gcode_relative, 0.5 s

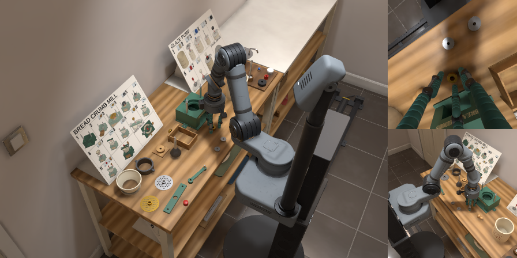R 430 -163 24, 0 -1 -100, -19 98 -1, 46. Base. Camera -157 994 1423, 35 -58 -74, -86 -52 0

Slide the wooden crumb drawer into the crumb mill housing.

G91 G1 X0.0 Y0.0 Z0.0 A0.0 B0.0 C0.0 S15.0
